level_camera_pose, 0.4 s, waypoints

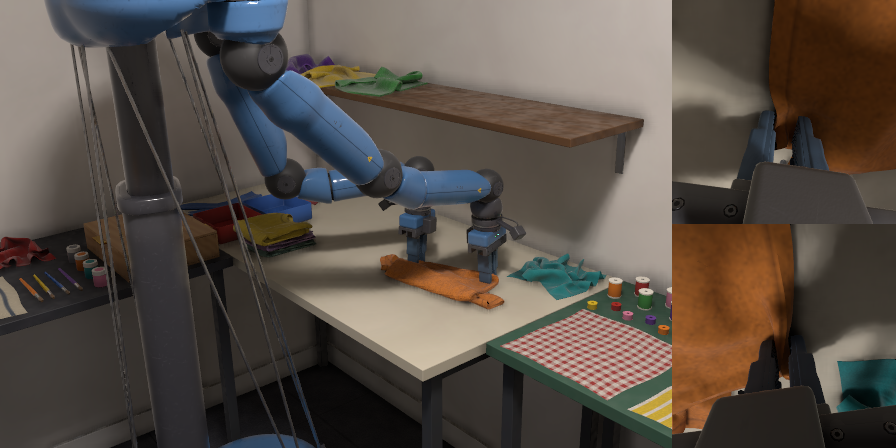R 319 751 1654, 4 100 3, 63 -5 77, 14. L 164 752 1776, -4 100 -4, -61 -5 -79, 19. Base. Camera 766, -2 34 94, 100 5 0
R580688664504600503563495577014 L541688694496600496439495421019 B500500500

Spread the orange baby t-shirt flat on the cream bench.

R580688663505600503563494577005 L541689694497600498439496421002
